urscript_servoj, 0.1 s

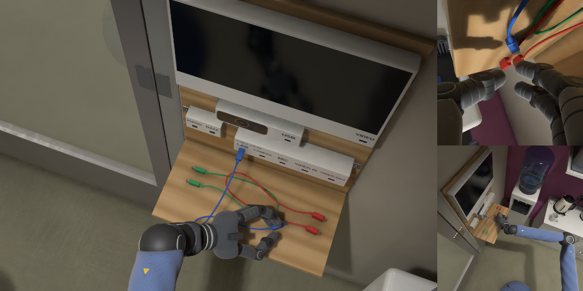R joints 107 10 -97 92 -62 -41 92, 972 196 61, 85 18 -49, 5 91 40, 11, tips 0 -17 175, 15 16 177, -15 17 177. Torso joints 383. Base. Camera 804 -199 1398, 4 43 -90, 100 -8 1
servoj([1.8620, 0.1723, -1.7001, 1.6067, -1.0833, -0.7087, 1.6095])
rq_move(236)
set_thumb([0.000, -0.017, 0.175])
set_index([0.015, 0.016, 0.177])
set_middle([-0.015, 0.017, 0.177])
set_torso([0.383])
set_base([0.000, 0.000, 0.0000])

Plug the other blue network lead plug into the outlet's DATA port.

servoj([1.8577, 0.1666, -1.7024, 1.6000, -1.0803, -0.7120, 1.6067])
rq_move(229)
set_thumb([0.000, -0.020, 0.177])
set_index([0.015, 0.019, 0.179])
set_middle([-0.015, 0.019, 0.178])
set_base([0.000, 0.000, -0.0002])
